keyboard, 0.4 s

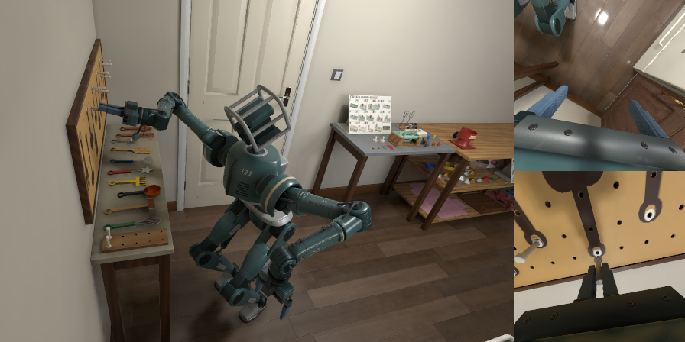R -486 501 1058, -92 -25 -31, 32 0 -95, 11. L 186 904 616, 0 100 0, 65 0 -76, 110. Base. Camera 961, 8 54 84, 99 -15 0

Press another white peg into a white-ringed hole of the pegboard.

R> a11 r1 s4 x11
